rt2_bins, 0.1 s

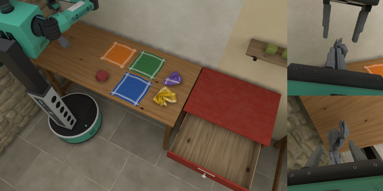R 480 84 1240, 5 16 -99, -33 -93 -17, 68. L 452 111 1207, 94 -34 1, -33 -92 -20, 3. Base. Camera -707 -1181 2385, 48 20 -85, 33 -94 -4

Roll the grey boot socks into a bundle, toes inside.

0 128 130 120 128 129 128 95 128 128 128 128 128 128 255 128 128 128
